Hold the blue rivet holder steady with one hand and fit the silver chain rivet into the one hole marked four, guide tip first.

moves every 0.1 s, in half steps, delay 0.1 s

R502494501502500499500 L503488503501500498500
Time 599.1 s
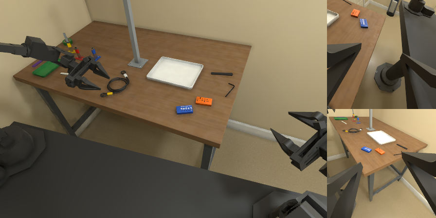C547 R574614337459527587581467548066 L436625396580551467466493406066

R498496509499498498500 L513492503502498499500
R489502520497496497500 L530498503504496501500
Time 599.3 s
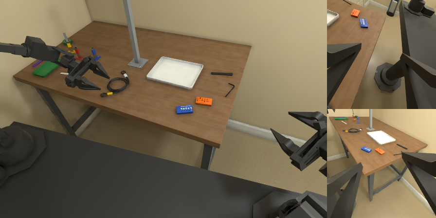C547 R574614337459527587581467548066 L436625396580551467466493406066

R476508535492494494500 L557506504506492507500
R466512552487492491500 L584512505506488509500
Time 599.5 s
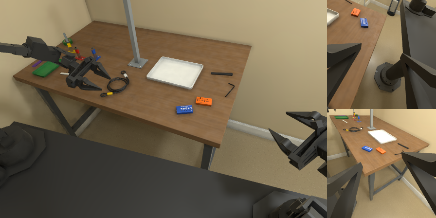C547 R572615339458530585580467551066 L439626396579553469467493406066

R454516570482488488500 L601516507507484513500
R446522585478486487500 L605520507509484512500
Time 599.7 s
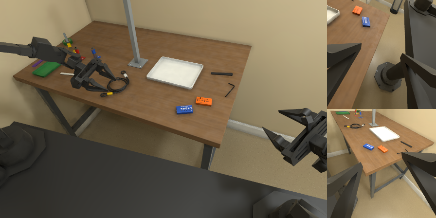C547 R568618343456536582577468555066 L446629396578557472472492404066

R436528595476484486500 L608522509509484512500
R429534601475484484500 L605524507510484514500
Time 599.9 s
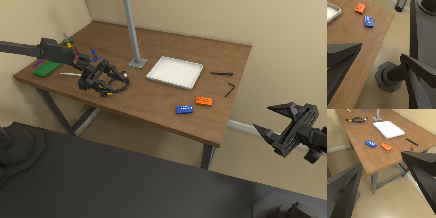C547 R563621350453544577573470562066 L454631396576560477477492403066

R424538605473482482500 L606524509510484514500
R421542608472480480460 L608524509512486513500
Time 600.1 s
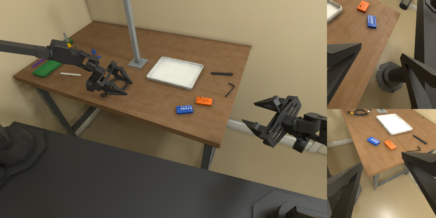C547 R558624355452550572570472566066 L460634396574564480481492402066

R421544610472480480460 L606526509511486512500
R423544609472478480473 L604528512511486512500
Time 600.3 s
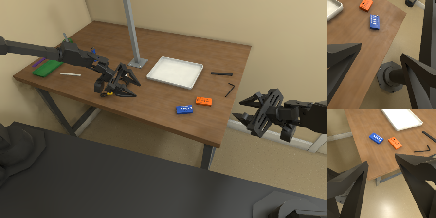C547 R550629366450561562563477574026 L470638397571569485486493401066

R421546608472478480500 L600530511511486512500
R418548604472478480500 L598530510511486512500
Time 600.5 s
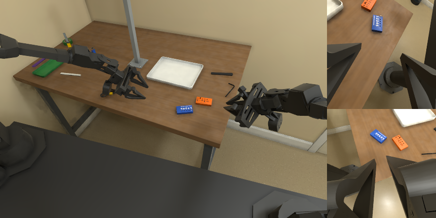C547 R544634374450569552558482579019 L477642397568572490492494401066

R416552598474476480500 L595532508511488512500
R415558593475474482500 L595534506511488512500
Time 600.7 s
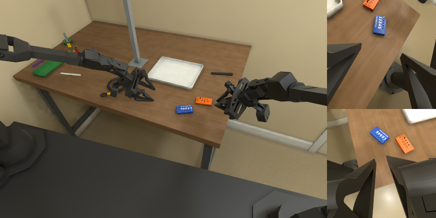C547 R537639381451576543553487584019 L484646398565575494497494400066

R419562585475476482500 L591536507511490512500
R426564573477478483500 L583536507513490509500
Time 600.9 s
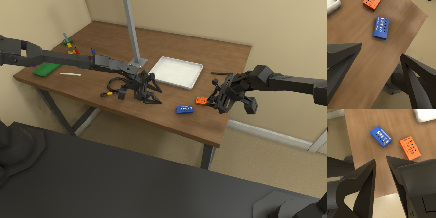C547 R532643387452580536549491587019 L489649398563578496500495400066

R439558557480482487500 L569532509512492507500
R453548541485484490500 L554524509510494506500
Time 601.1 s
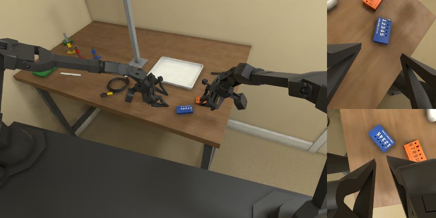C547 R525651393454586524542497591019 L496655398559581501504498400066

R470530528 L537510509
R482510519497494497500 L525496508
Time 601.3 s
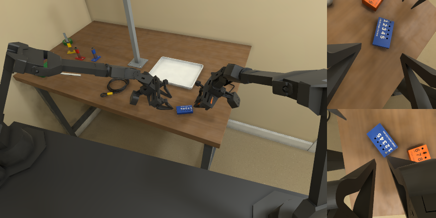C547 R522655394456588519539500592019 L499658398557582503506500400066

L516486506503500497500
hold
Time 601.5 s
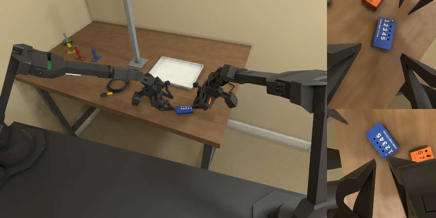C547 R522657395456588518538500592019 L500659399557582503506500400066

hold
R492486510 L515482502
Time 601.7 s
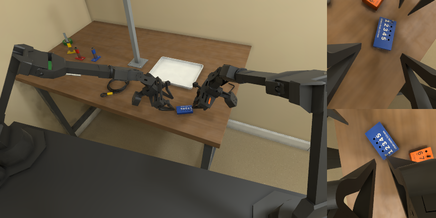C547 R522657395457588517538500592019 L500659399556582504506500400066

R491488515505502503500 L521486501501500498500
R488490518505504503500 L529494499
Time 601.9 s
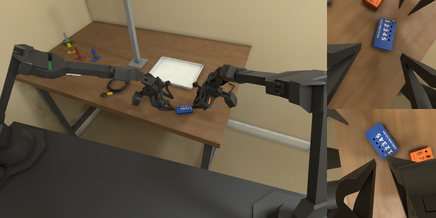C547 R522657395457588517538501592019 L500659399556583504506500400066

R487496522505506505500 L536502497502500499500
R485498522505508505500 L536510497502502499500
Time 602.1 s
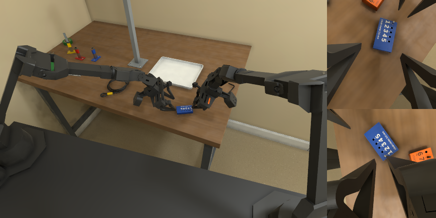C547 R521658396456588518539501592019 L502661399556583504506500400066

R485502522505508505500 L534514497502502499500
R485500522505508503500 L527514501502502499500
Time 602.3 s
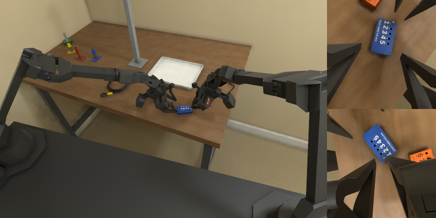C547 R521659397456588519541501591019 L504664398554584503506500400066

R487498520505506503500 L519508503
R488494518 L513498503501500498500
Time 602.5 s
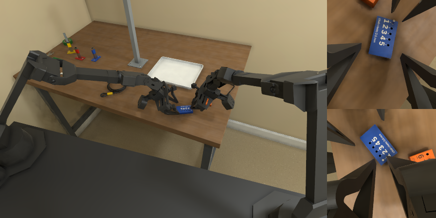C547 R520660398456588520543501590019 L505667398554584503506500400066

hold
R493486514 L513482503
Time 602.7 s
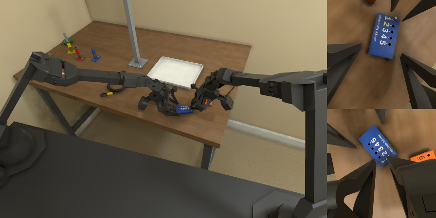C547 R520661398456588520543501590019 L505668398553585503506500400066

hold
L513478503501500496460
R497476513507502502500 L511482503501498496460
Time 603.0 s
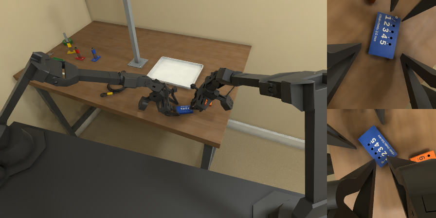C547 R520661398456588520543501590019 L505668398553585503506500400066

R499466513509504504500 L507488504500498494460
R503474510507504504500 L507490504500498494490
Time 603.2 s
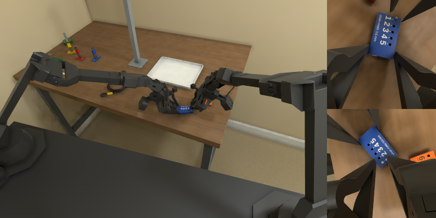C547 R520661398456588520543501590019 L505668398553585503506500400039

R503494505503502503500 L505490505501498496490
R503500505 L503492503499498498490
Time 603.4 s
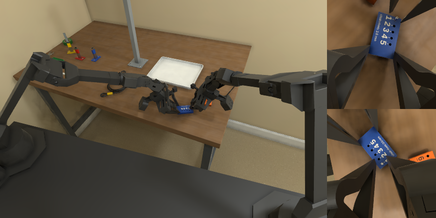C547 R520661398456587521544501590019 L506668399554584503506500400039

R503504505502502501500 L502496501
L502496499500500500500
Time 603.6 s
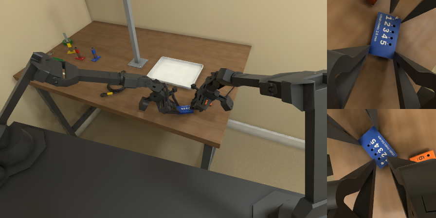C547 R520661398456587521544500590019 L506668399554584503507500400039

hold
hold
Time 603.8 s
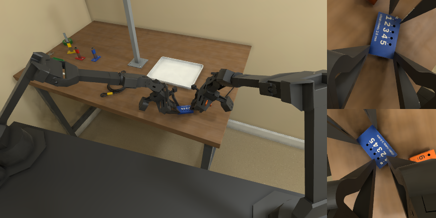C547 R520663398456587521545500590019 L506668399554584503507500400039

hold
R499496504502500499500
R502498506
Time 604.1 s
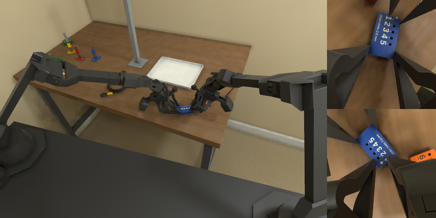C547 R520663398456587521545500590019 L506668399554584503507499400039

R500498506
R500494506 L502496499
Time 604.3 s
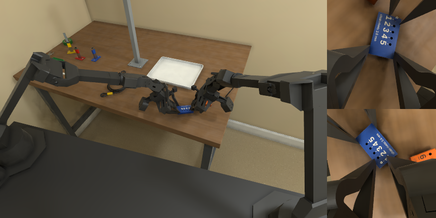C547 R520663398456587521544501590019 L506668399554584503507499400039

hold
R500490508504500499481
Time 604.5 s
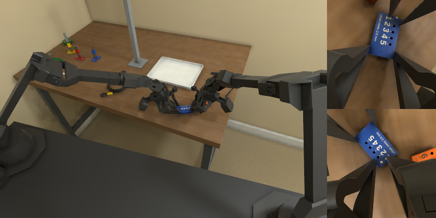C547 R520664398456588521544501590019 L506668399554584503507499400039

hold
hold
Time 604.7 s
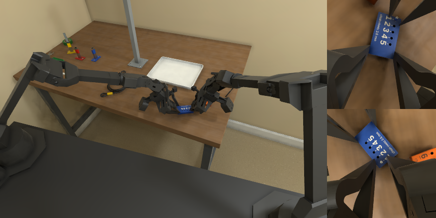C547 R520664398457588521544501590003 L506668399554584503507499400039

R498488507502500501500
hold
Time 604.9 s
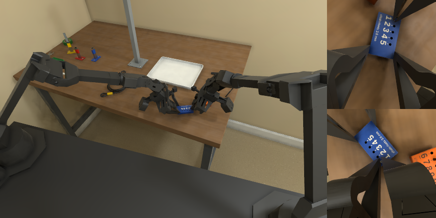C547 R521664398457588521544501590002 L506668399554584503507499400039

hold
R497472511505500503500
R496458516509500504500
R494446518
R495436520511500503500
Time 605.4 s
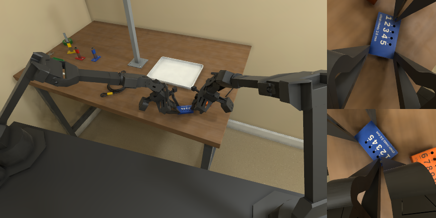C547 R521664398457588521544501590002 L506668399554584503507500400039

R495430520
R492432519
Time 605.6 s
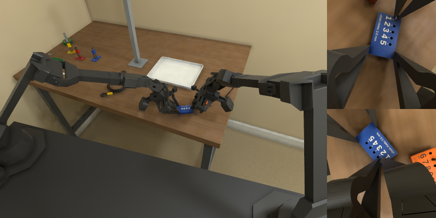C547 R521662398457588521544500590002 L506668399554584503507499400039

R484452517509500502500
R473470513506500500500
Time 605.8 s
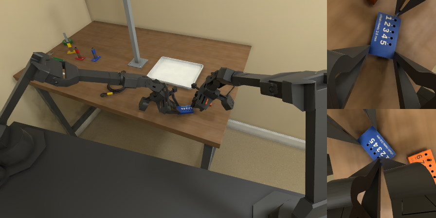C547 R520660399457588521545500590002 L506668399554584503507499400039

R457478511
R449484509
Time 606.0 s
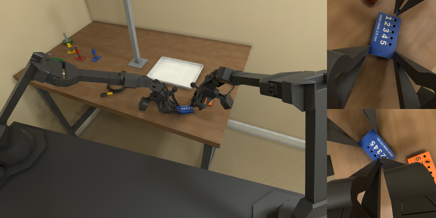C547 R519659399457588522545500589002 L506668399554584503507499400039

R454492508504500499500
R467494509
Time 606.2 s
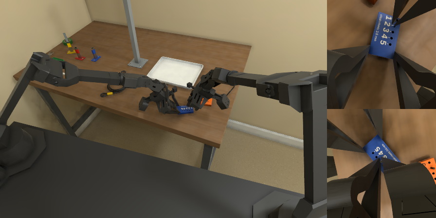C547 R514660398457588521544500590002 L506668399554584503507499400039

R482494509504500499500
hold
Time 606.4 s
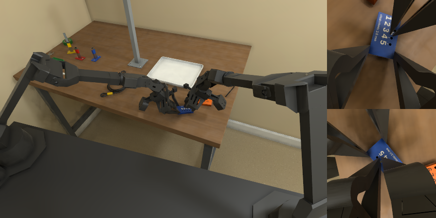C547 R512661398458588521544500590002 L506668399554584503507499400039

R495488512
hold
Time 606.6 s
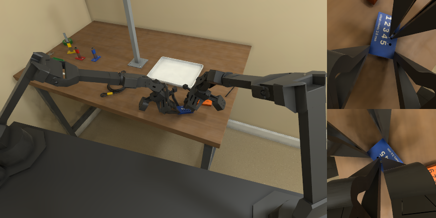C547 R512661398458588521544500590002 L506668399554584503507499400039

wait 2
R494484510502500501500
R496486507
R495492503501500502500
R495498503501500502500
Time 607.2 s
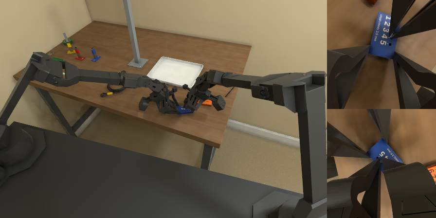C547 R512661398458589521544500590002 L506668399554584503507499400039

R497502503499500502500
R497500503
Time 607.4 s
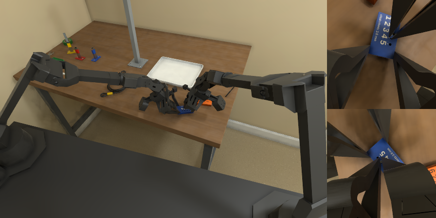C547 R512662398458589520544501590002 L506668399554584503507499400039

hold
hold
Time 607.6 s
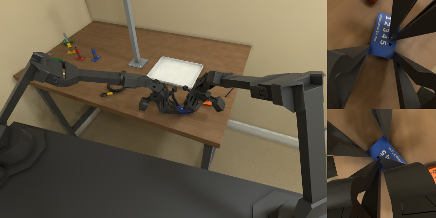C547 R512663397458589519544502590002 L506668399554584503507499400039

hold
R496492509
R497496511502502501500
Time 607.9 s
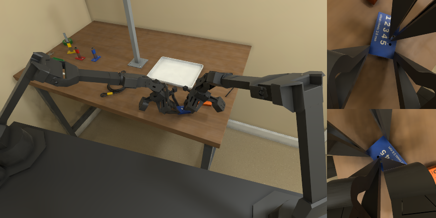C547 R512663397458589519544502590002 L506668399554584503507499400039

R497498511
hold
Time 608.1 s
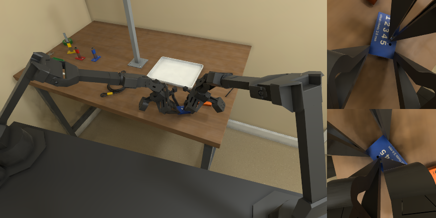C547 R512664397458589519544502590002 L506668398554584503507500400039

R497494511
hold
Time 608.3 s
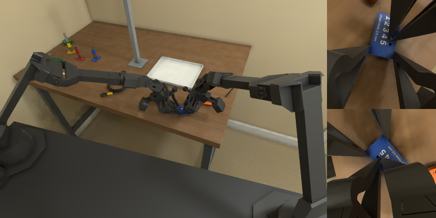C547 R512664398458589519545502589002 L506668399554584503507499400039

R497494511
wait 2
R497490511502500501522
R497482511504500501500 L502496499500502500527
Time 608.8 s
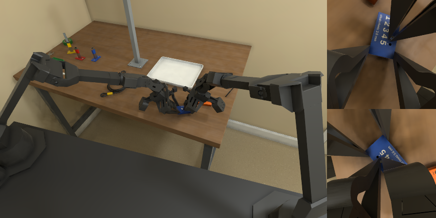C547 R512664398458589519545502589007 L506668399554584503507499400039

R497468513507500502500
R498454515
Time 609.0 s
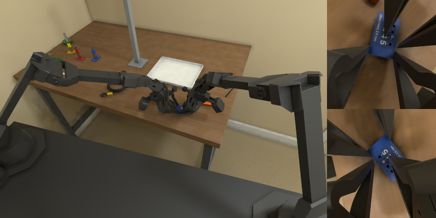C547 R512664397458589519544502590024 L505668399554584504508499400041

R500440516509502504500
R503426518509502504540 L508482498501500496500
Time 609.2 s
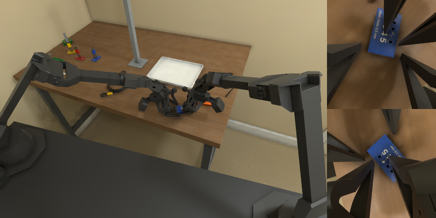C547 R512664397458589518544503590024 L505669399553585503507499400066

R510412514511502503540 L516456500502500491500
R518404506509502504512 L521426503503498487500
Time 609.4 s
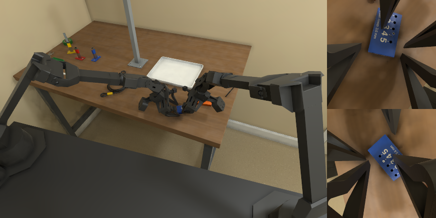C547 R512662397458589518544502590064 L505669399553585503507499400066

R529396499 L511406503
R537396492507500502500 L495384503503498489500
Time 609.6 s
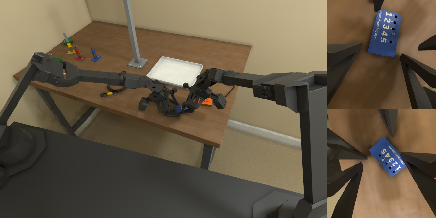C547 R514656397458589519545502590066 L505669399553585503507499400066

R544398488 L476364502
R544404486 L459360502
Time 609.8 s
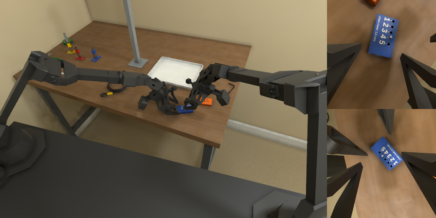C547 R517651396458589519544501590066 L504663398554584503507499400066

R542414485 L455366503
R534428487 L458382505
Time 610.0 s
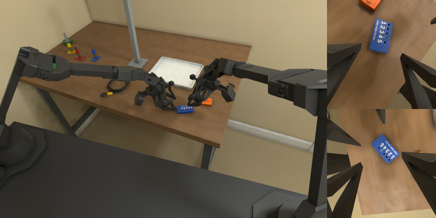C547 R520645395458589519545502589066 L501655398554584503507499400066

R523444492 L472410503
hold
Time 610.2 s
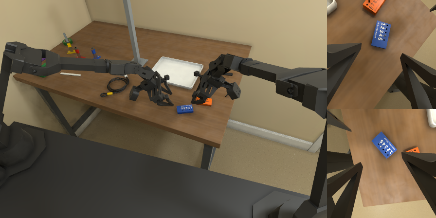C547 R523642394458589520545502589066 L497649398555584504508499400066

R504466499 L496450501
hold
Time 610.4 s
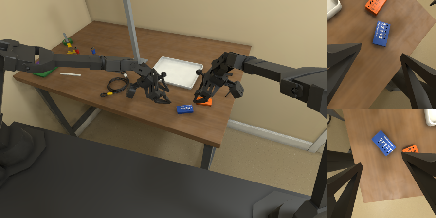C547 R524641393458589519545502589066 L496647398554584504508499400066

hold
hold
